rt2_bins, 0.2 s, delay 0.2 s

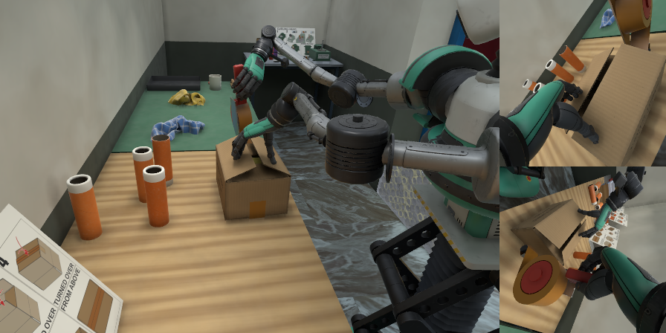R 547 -489 284, 60 8 -79, -25 96 -9, 16, tips 12 32 124, 21 62 125, 4 64 125, -12 55 119, -28 60 109. L 478 -248 171, 1 0 -100, -95 31 -1, 92, tips 16 6 124, 21 -102 125, 4 -100 125, -13 -100 122, -28 -100 105. Base. Camera 455 626 599, 4 -88 -47, -100 -7 4

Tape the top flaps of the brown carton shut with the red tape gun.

0 128 128 128 128 128 128 252 128 128 128 128 128 128 128 128 128 128 128 128 128 128 128 128 128 123 128 128 128 26 128 119 129 129 131 129 128 128 128 128 128 128 128 128 128 128 128 128
